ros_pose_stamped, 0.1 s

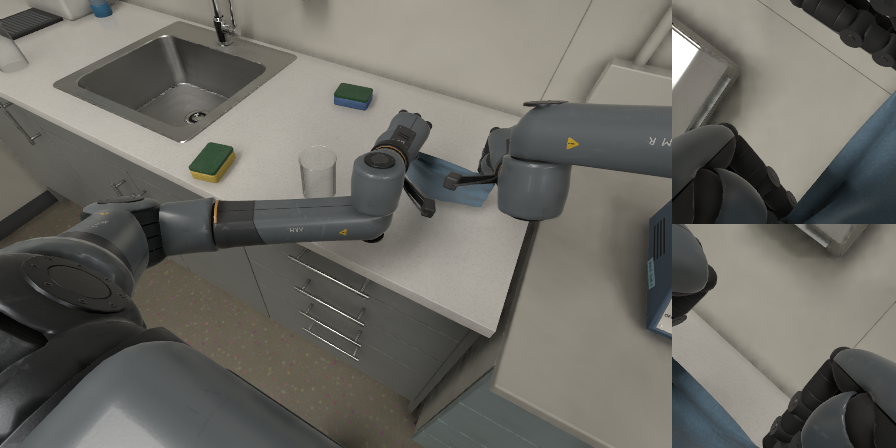R 657 37 120, 41 10 -91, 88 20 42, 0, tips 15 37 125, 23 47 124, 6 47 125, -14 43 56. L 654 188 111, 60 25 -76, -79 8 -60, 0, tips 16 -35 125, 24 -49 124, 6 -48 125, -14 -43 56. Camera 116 38 554, 53 31 -79, 50 -87 0
right_pose: {position: {x: 0.6566, y: 0.0367, z: 0.1200}, orientation: {x: 0.609, y: 0.763, z: 0.170, w: 0.134}}
right_gripper: {position: 0.0000}
right_thumb: {thumb_x: 0.0154, thumb_y: 0.0368, thumb_z: 0.1248}
right_index: {index_x: 0.0235, index_y: 0.0470, index_z: 0.1237}
right_middle: {middle_x: 0.0056, middle_y: 0.0469, middle_z: 0.1248}
right_ring: {ring_x: -0.0136, ring_y: 0.0428, ring_z: 0.0562}
left_pose: {position: {x: 0.6536, y: 0.1875, z: 0.1114}, orientation: {x: -0.663, y: 0.663, z: -0.136, w: 0.321}}
left_gripper: {position: 0.0000}
left_thumb: {thumb_x: 0.0159, thumb_y: -0.0354, thumb_z: 0.1247}
left_index: {index_x: 0.0236, index_y: -0.0486, index_z: 0.1243}
left_middle: {middle_x: 0.0056, middle_y: -0.0482, middle_z: 0.1247}
left_ring: {ring_x: -0.0136, ring_y: -0.0428, ring_z: 0.0563}

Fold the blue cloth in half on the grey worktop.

right_pose: {position: {x: 0.6568, y: 0.0360, z: 0.1207}, orientation: {x: 0.609, y: 0.763, z: 0.172, w: 0.135}}
right_thumb: {thumb_x: 0.0210, thumb_y: 0.0690, thumb_z: 0.1109}
right_index: {index_x: 0.0227, index_y: 0.0339, index_z: 0.1177}
right_middle: {middle_x: 0.0056, middle_y: 0.0337, middle_z: 0.1172}
right_ring: {ring_x: -0.0134, ring_y: 0.0424, ring_z: 0.0565}
left_pose: {position: {x: 0.6537, y: 0.1879, z: 0.1121}, orientation: {x: -0.663, y: 0.663, z: -0.136, w: 0.322}}
left_gripper: {position: 0.0004}
left_thumb: {thumb_x: 0.0203, thumb_y: -0.0680, thumb_z: 0.1102}
left_index: {index_x: 0.0228, index_y: -0.0334, index_z: 0.1176}
left_middle: {middle_x: 0.0056, middle_y: -0.0354, middle_z: 0.1163}
left_ring: {ring_x: -0.0134, ring_y: -0.0424, ring_z: 0.0566}
